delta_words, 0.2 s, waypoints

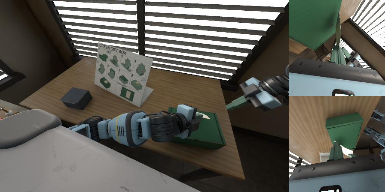R 362 355 257, -42 91 6, -12 2 -99, 0. L 225 375 222, 83 39 40, 11 -82 56, 0. Base. Head 22 48. Camera 541, 0 74 67, 100 0 0

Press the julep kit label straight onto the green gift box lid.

R right 0 L right 6 down 16 near 9 tipaway 0 open 2 B500500500
